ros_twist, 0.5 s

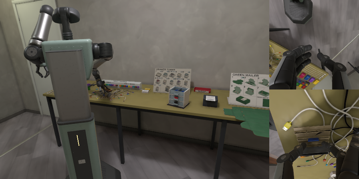R 591 -171 49, -6 -26 -97, 95 -30 2, 42, tips 0 -31 145, 23 102 130, 0 29 147, -23 101 131. L 398 333 334, 1 1 -100, -1 100 1, 15, tips 0 17 144, 23 -15 146, 0 -16 146, -23 -15 146. Base. Camera -1165 -249 659, 93 -15 -32, -17 -98 -4

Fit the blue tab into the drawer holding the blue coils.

right_twist: {linear: {x: 0.003, y: 0.001, z: -0.031}, angular: {x: 0.00, y: 0.00, z: -0.02}}
right_gripper: {position: 0.042}
right_thumb: {thumb_x: 0.000, thumb_y: 0.000, thumb_z: 0.000}
right_index: {index_x: 0.000, index_y: 0.000, index_z: 0.000}
right_middle: {middle_x: 0.000, middle_y: 0.000, middle_z: 0.000}
right_ring: {ring_x: 0.000, ring_y: 0.000, ring_z: 0.000}
left_twist: {linear: {x: 0.000, y: 0.000, z: 0.000}, angular: {x: 0.00, y: 0.00, z: 0.00}}
left_gripper: {position: 0.016}
left_thumb: {thumb_x: 0.000, thumb_y: 0.000, thumb_z: 0.000}
left_index: {index_x: 0.000, index_y: 0.000, index_z: 0.000}
left_middle: {middle_x: 0.000, middle_y: 0.000, middle_z: 0.000}
left_ring: {ring_x: 0.000, ring_y: 0.000, ring_z: 0.000}
cmd_vel: {linear: {x: 0.000, y: 0.000}, angular: {z: 0.000}}
